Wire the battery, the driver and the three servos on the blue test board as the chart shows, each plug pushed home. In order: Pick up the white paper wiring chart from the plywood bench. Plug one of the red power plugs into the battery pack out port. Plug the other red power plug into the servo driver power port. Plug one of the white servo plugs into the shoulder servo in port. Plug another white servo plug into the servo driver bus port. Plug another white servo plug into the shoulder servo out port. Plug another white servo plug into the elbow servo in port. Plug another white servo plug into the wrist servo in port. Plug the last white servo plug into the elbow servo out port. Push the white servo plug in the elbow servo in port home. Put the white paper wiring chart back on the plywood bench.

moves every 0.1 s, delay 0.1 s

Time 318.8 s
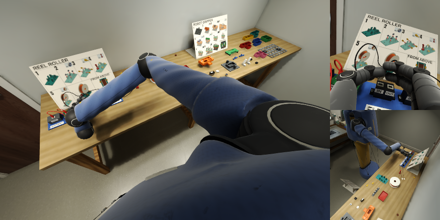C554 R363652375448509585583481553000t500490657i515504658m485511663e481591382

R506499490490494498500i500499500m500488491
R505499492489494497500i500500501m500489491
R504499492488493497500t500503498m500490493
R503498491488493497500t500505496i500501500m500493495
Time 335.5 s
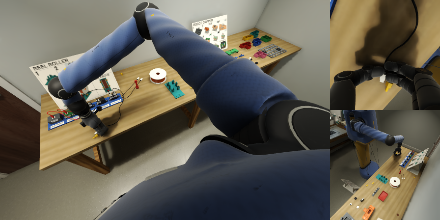C554 R398675335497600496586500450001t500486658i515508658m485512660e484547391

R499501498i500499500
R499502498499500500500
hold
R500501499
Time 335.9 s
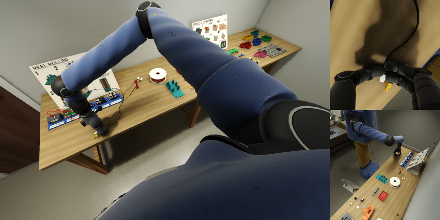C554 R398675335496600494587500450000t500487658i515507658m485512660e486547392

hold
hold
R500500499i500500501
R500497499
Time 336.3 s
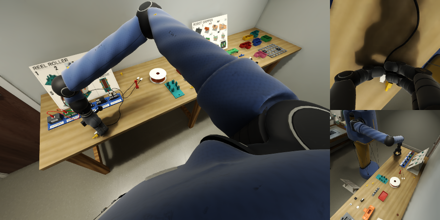C554 R398675335496600494587500450000t500487658i515507658m485512660e486548393

R500493500
R501488500
R501485500
R500485499
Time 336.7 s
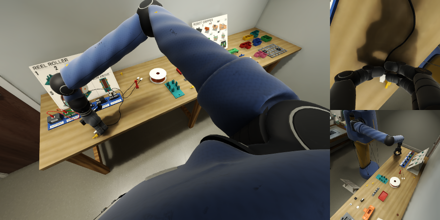C554 R399672335496600494587500450000t500487658i515507659m485512660e487546393

R499488499
R499493499
R500496499
hold
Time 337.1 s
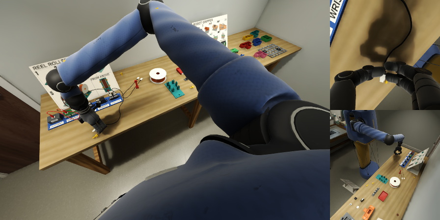C554 R398668335496600494587500450000t500487658i515507659m485512660e487543393

hold
hold
R499491498503496502500
R499482498506490503500
R499472498512479506500
